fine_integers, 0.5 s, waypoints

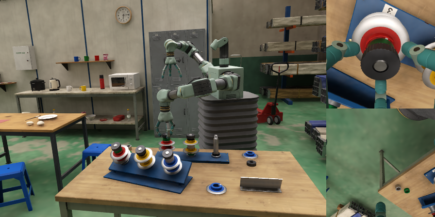R 373 -257 462, 0 0 -100, 0 100 0, 142, tips 0 -82 147, 71 41 147, -71 41 147. L 477 281 150, 0 0 -100, -79 -62 0, 63, tips 0 40 146, 34 -20 146, -34 -19 146. Base. Camera 595 1781 647, -7 -97 -21, -100 8 -5
37315,-25707,46224,-34,-31412,-11,14210,0,-8183,14668,7071,4081,14674,-7070,4080,14674,47655,28123,15016,-28222,13756,55,6274,0,3961,14586,3389,-1989,14619,-3408,-1938,14617,0,0,0

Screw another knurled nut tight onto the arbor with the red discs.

37294,-25701,46234,-35,-31399,-7,14210,0,-8180,14669,7068,4079,14675,-7068,4079,14675,47606,28198,15017,-31049,-4288,-15,6403,0,3970,14686,3527,-2057,14613,-3555,-2020,14610,-9,3,0
